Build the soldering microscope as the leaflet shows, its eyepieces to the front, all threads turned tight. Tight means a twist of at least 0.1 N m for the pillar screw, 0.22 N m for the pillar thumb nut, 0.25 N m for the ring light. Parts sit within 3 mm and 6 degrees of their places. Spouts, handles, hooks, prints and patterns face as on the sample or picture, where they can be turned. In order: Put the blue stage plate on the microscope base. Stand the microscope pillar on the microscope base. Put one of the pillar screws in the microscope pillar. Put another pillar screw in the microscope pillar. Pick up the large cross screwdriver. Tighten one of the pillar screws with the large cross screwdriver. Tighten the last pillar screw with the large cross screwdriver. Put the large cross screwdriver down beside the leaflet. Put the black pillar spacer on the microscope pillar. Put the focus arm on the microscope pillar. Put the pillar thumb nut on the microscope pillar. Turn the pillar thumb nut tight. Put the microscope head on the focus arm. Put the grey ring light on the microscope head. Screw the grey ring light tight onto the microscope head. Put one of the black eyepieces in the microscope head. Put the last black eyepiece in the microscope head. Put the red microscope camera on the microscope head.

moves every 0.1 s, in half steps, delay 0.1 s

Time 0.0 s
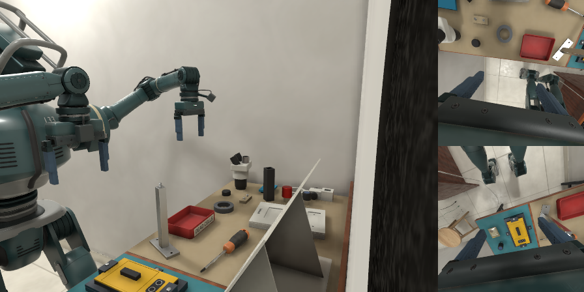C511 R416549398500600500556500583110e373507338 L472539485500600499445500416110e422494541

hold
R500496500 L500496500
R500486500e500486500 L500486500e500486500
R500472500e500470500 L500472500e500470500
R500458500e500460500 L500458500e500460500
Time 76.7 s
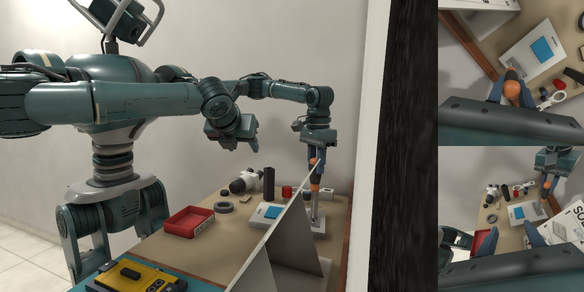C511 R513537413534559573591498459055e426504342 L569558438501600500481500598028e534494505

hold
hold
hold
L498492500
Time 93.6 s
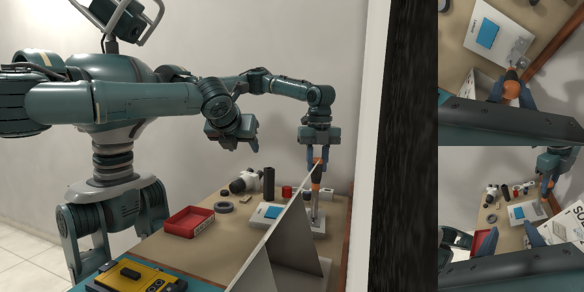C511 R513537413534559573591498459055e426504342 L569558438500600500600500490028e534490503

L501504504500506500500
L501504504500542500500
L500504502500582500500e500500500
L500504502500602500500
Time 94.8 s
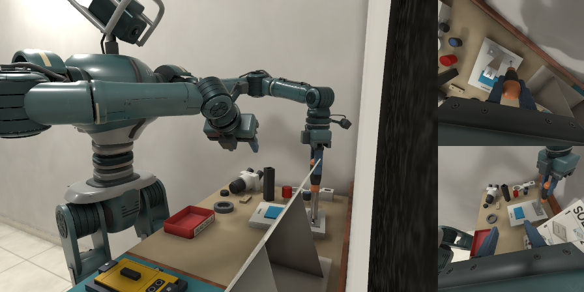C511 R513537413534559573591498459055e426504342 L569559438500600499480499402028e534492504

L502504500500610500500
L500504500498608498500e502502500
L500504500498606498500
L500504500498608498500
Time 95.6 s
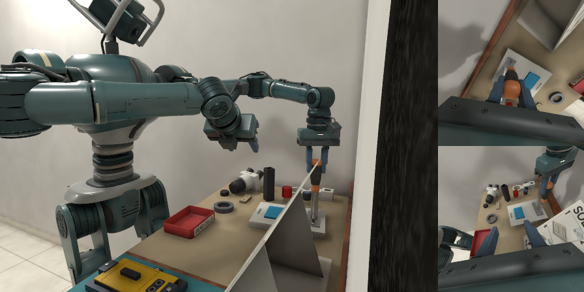C511 R513537413534559573591498459055e426504342 L569559438500600500402500520028e534493504

L500504498498608500500e499502504
L500504498498608500500
L500504498498608500500
L500504500498608500500e500502502
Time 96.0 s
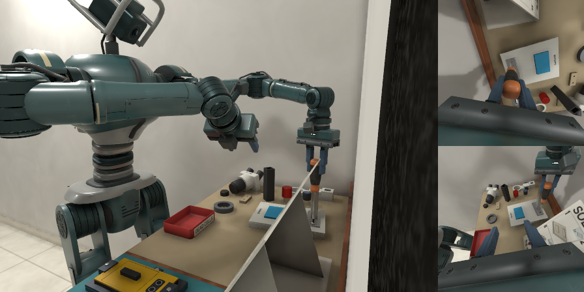C511 R513537413534559573591498459055e426504342 L569559438501600500445500583028e534494504

L500504500498600502500
L500504500498564502500
L498504498500524500500
hold
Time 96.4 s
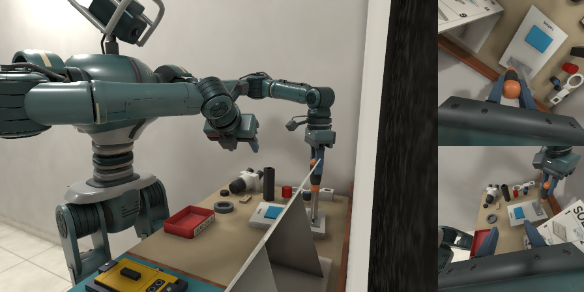C511 R513537413534559573591498459055e426504342 L569559438500600500507500600028e534494504

hold
L500494500498500502500
L500484500498492502500
L498484500500456502500
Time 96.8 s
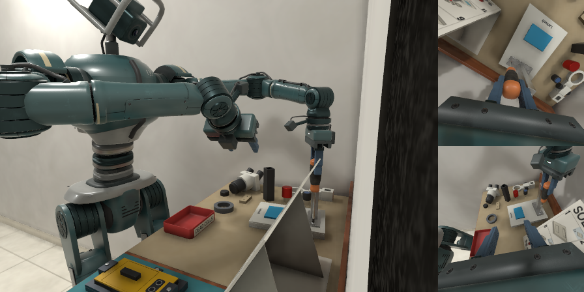C511 R513537413534559573591498459055e426504342 L569559438501600500509500600028e534494505

L498492500500418500500
L500500500500398500500e501494496
L502502500500394500500
L500500500500392500500
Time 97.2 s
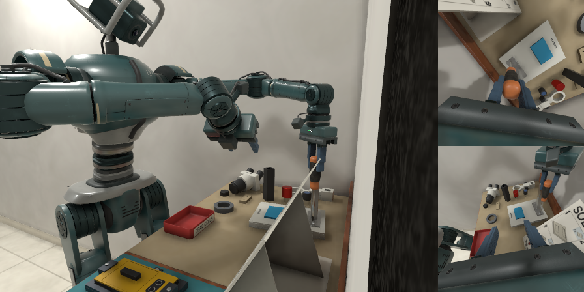C511 R513537413534559573591498459055e426504342 L569557438500600499461501592028e534493505

L498500498500394500500e500498500
L500500500500394500500
L500500500500394500500e501494496
L500502500500394502500
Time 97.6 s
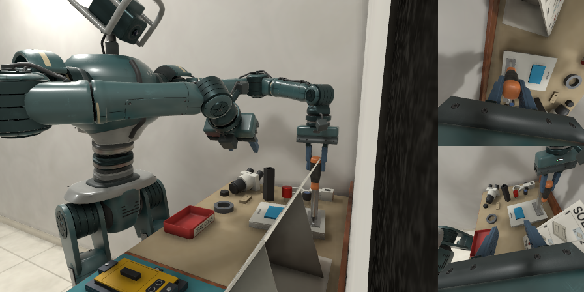C511 R513537413534559573591498459055e426504342 L569557438501600499407501536028e534493505

L500500498500392500500
L500500498500392500500e500494498
L500500498500394500500
L500500500500394500500
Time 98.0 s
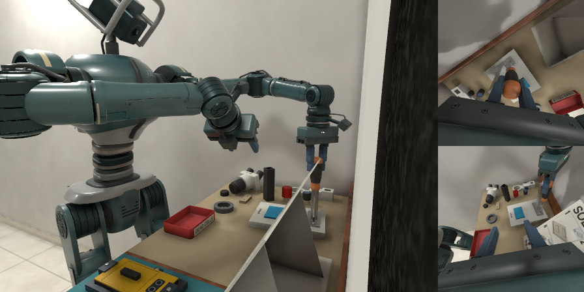C511 R513537413534559573591498459055e426504342 L569557438500600500408500460028e534492504

L500500500500394500500
L500500500500394500500e500492498
L500500500500394500500
L500498500500394500500
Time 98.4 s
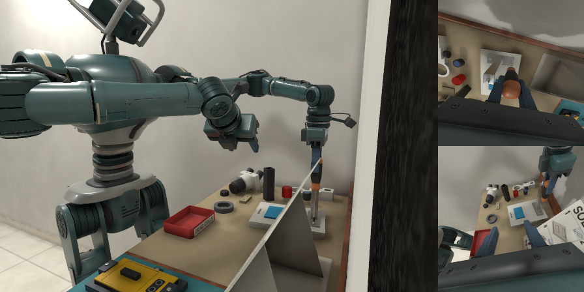C511 R513537413534559573591498459055e426504342 L569558438500600500464500407028e534491504

L502500500500394500500
L502500502500394500500e500492498
L500500500500394500500
L500498500500394500500
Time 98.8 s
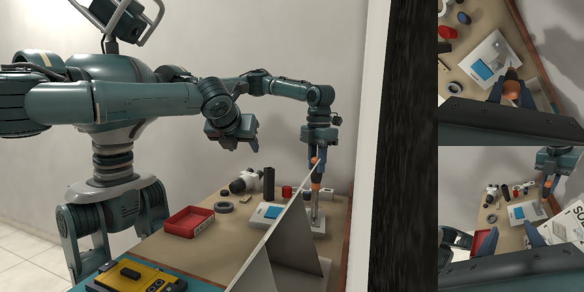C511 R513537413534559573591498459055e426504342 L569558438500600500540500408028e534491504

L500500500500392500500
L500500502500392500500e500490498
L500498502500400500500
L500498500500438500500
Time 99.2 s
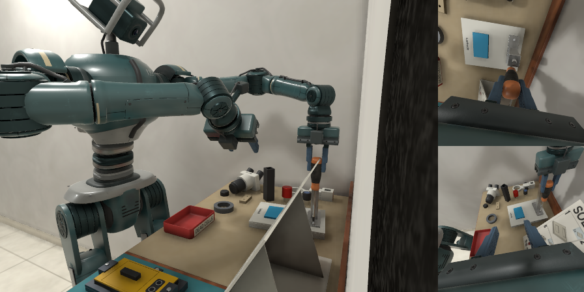C511 R513537413534559573591498459055e426504342 L569558438500600500593500464028e534489503

hold
L500500500500496500500
hold
hold
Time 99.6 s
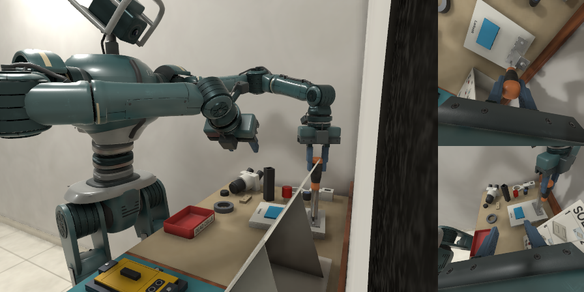C511 R513537413534559573591498459055e426504342 L569557438500600500600500491028e534489503

L500500498
L500502498
L498508498
L500512500
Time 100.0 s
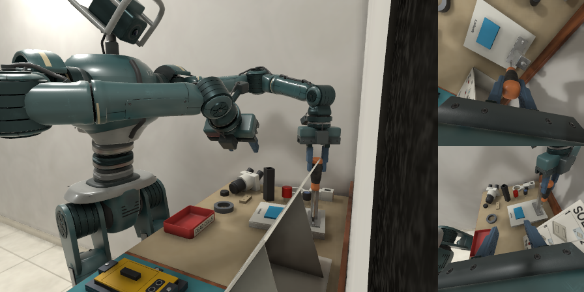C511 R513537413534559573591498459055e426504342 L569558438500600500600500491028e534489503

L500510502
L498506502500508500500
L498504502500544500500
L500504502500584500500
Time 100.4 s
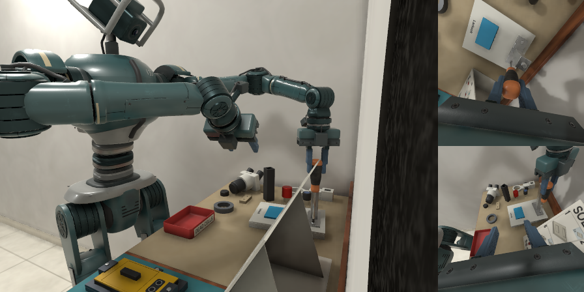C511 R513537413534559573591498459055e426504342 L569559438501600499599499485028e534490503

L500504502500604500500e502502498
L500504502500606500500
L500504502502606500500
L500504500502608500500
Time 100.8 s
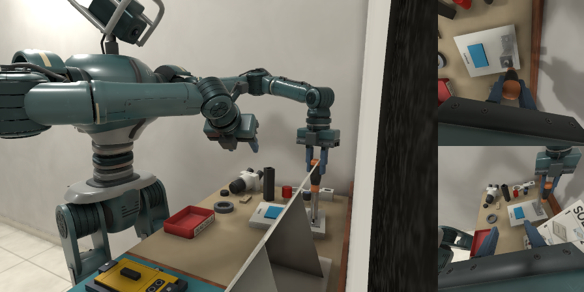C511 R513537413534559573591498459055e426504342 L569559438500600499563499422028e534490504

L502504502500608500500e500504500
L502504502500608498500
L500504500500608498500
L502504500500608498500e500500500
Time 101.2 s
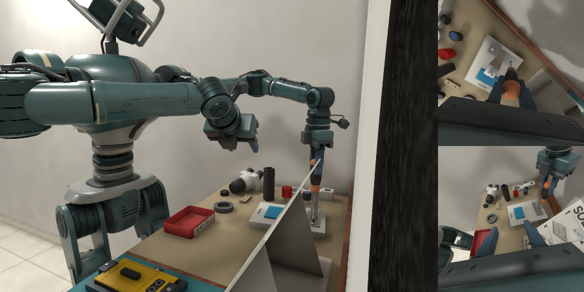C511 R513537413534559573591498459055e426504342 L569559438500600499480499402028e534492504

L502504500500608498500
L502504500500608498500
L502504500500606498500
L502504500500608498500e499502504
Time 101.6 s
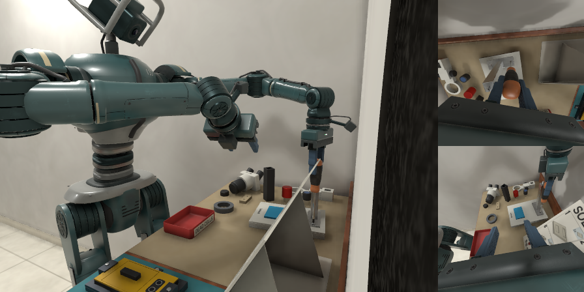C511 R513537413534559573591498459055e426504342 L569559438500600500422500437028e534492504

L502504500498608498500
L502504498498606498500
L502504498500606498500e500502500
L502504498498608500500
